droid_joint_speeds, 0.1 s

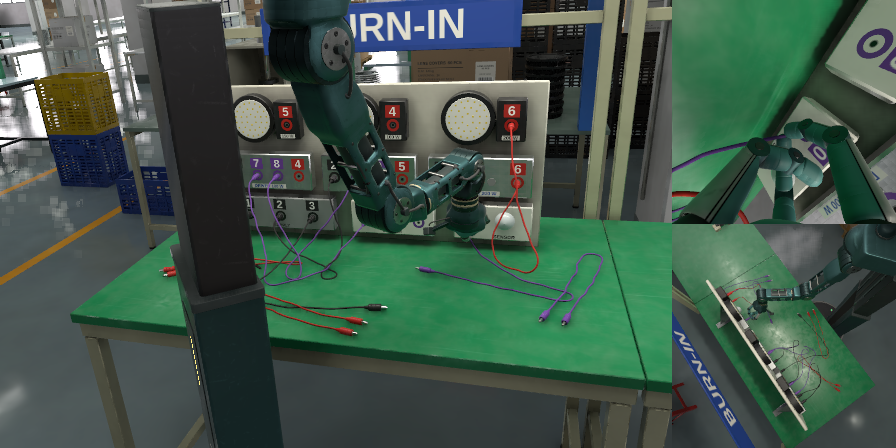R joints -23 20 80 3 -96 -28, 535 249 65, 44 55 -71, 44 55 71, 15, tips 0 30 106, 8 5 147, -8 5 147. Torso joints 740. Base. Camera -233 -895 676, 32 87 -39, 93 -37 -7

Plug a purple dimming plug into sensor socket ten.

[-0.01, 0.02, -0.04, -0.01, 0.02, 0.01, 0.75, 0.000, 0.000, 0.000, 0.000, 0.000, 0.000, 0.000, 0.000, 0.000, 0.000, 0.000, 0.000, 0.00]
